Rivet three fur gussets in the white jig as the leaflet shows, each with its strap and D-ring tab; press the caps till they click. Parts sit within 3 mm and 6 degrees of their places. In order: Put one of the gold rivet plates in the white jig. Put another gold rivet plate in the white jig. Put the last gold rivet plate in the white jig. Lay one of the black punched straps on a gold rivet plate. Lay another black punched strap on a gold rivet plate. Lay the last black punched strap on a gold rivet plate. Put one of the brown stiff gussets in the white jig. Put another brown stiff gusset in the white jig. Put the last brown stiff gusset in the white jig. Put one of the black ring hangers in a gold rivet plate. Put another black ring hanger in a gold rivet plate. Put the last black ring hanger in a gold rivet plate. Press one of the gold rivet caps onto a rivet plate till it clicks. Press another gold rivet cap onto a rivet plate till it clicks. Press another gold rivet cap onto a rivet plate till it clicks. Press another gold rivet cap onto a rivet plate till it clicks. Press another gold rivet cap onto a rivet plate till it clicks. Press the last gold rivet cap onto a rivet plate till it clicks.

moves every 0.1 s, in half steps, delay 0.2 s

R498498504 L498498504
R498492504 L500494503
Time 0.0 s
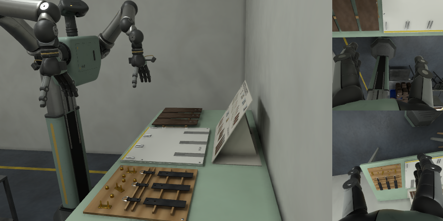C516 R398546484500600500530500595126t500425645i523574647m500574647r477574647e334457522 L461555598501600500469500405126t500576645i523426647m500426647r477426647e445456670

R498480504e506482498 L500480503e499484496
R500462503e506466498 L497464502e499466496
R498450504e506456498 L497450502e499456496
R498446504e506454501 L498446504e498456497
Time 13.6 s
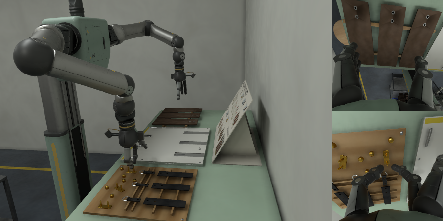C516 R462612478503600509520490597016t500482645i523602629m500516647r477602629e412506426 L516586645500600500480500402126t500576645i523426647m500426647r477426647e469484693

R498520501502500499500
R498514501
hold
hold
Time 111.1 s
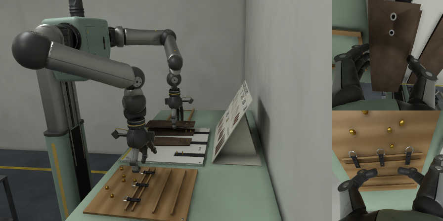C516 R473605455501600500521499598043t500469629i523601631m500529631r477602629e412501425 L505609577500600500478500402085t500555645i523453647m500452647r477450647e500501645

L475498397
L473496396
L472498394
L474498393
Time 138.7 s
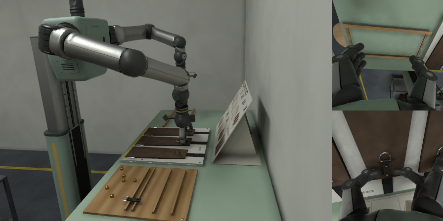C516 R514618542503599514520485597024t500478629i523602629m500520631r477601631e469518478 L518586643500600499478499402105t500562645i523440647m500439646r477439646e470490693

R472472441498500501500e482476451
R464484420496500501500r500503497e470484438
R459496406e459492431
R458498402496500501500e454492430
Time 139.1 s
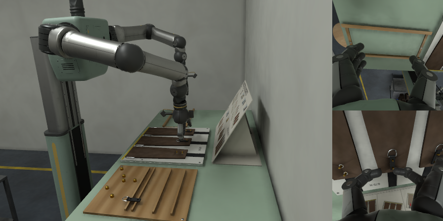C516 R511611535503599514520486597024t500479629i523602629m500520631r477600631e467513470 L518586643500600499478499402105t500562645i523440647m500439646r477439646e470489693

R457498400e450488432
R456500403497500502500e450486438
R455500401497500502500
R455498401496500501500
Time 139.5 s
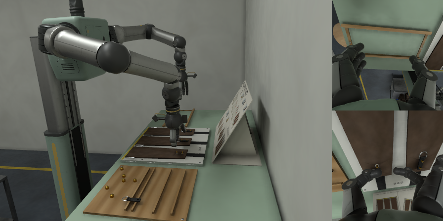C516 R503611514503599511520489597024t500479629i523602629m500520631r477601631e456511454 L518586643500600499478499402105t500562645i523440647m500439646r477439646e470490693

R457498400
R457500400497500502500
R455500401497498502500
R456500403496500501500e440482462
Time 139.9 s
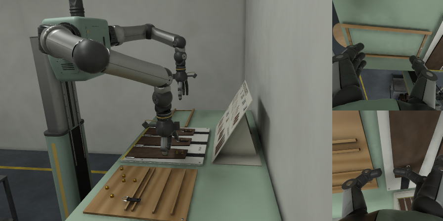C516 R494610492503600508521491597024t500479629i523602629m500520631r477601631e443508441 L518586643500600499478499402105t500562645i523440647m500439646r477439646e470490693

R458498402496500501500
R458498402496500501500
R455500401
R456500403496500501500
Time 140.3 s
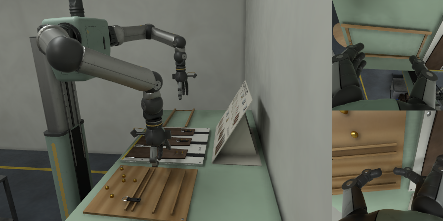C516 R485611470502600505520494598024t500479629i523602629m500520631r477601631e428505431 L518586643500600499478499402105t500562645i523440647m500439646r477439646e470490693

R457498400
R456498403496500501500
R459502406e457486489
R461506412496500501500e462490493
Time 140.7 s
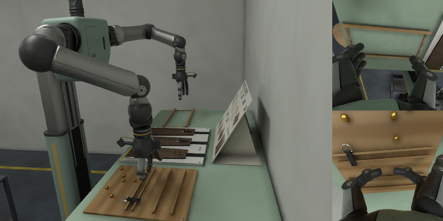C516 R477611449502600503520497598024t500479629i523602629m500520631r477601631e414503426 L518586643500600499478499402105t500562645i523440647m500439646r477439646e470490693

R472512434
R484522467
R494520492
hold
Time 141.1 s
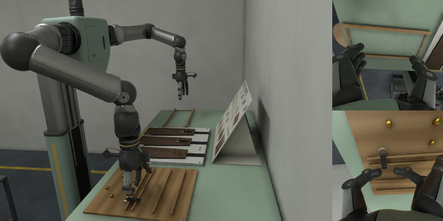C516 R469613431501600501520499598024t500479629i523602629m500520631r477601631e405502424 L518586642500600499478499402105t500562645i523440647m500439646r477439646e470489693

R500500503
hold
hold
hold
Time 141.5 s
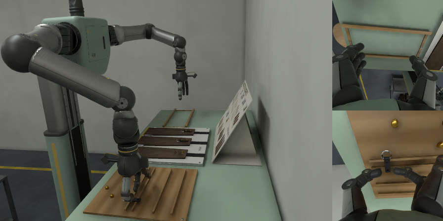C516 R469615429501600500520499598024t500479629i523602629m500520631r477601631e406503424 L518586643500600499478499402105t500562645i523440647m500439646r477439646e470489693

hold
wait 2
R501508502
R501516502
R498520501
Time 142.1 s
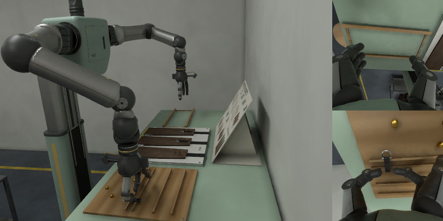C516 R469615429501600500520499598024t500479629i523602629m500520631r477601631e406503424 L518586643500600499478499402105t500562645i523440647m500439646r477439646e470489693

R498518501
hold
hold
R497498502
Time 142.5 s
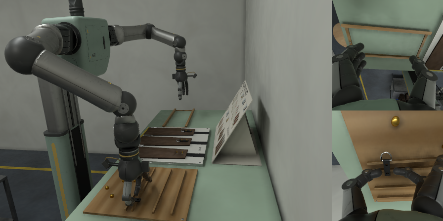C516 R469620430501600500520499598024t500479629i523602629m500520631r477601631e408504425 L518586642500600499478499402105t500562645i523440647m500439646r477439646e470489693

hold
hold
hold
Rt500503500m500496500r500502498
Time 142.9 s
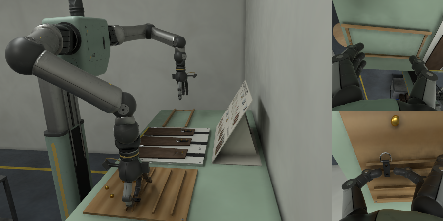C516 R469620430501600500520499598024t500479629i523602629m500520631r477601631e408504425 L518586643500600499478499402105t500562645i523440647m500439646r477439646e470489693

Rt500505500m500495500
Rm500495500
Rt500504500m500495500
Rt500503500m500495500
Rt500503500m500495500
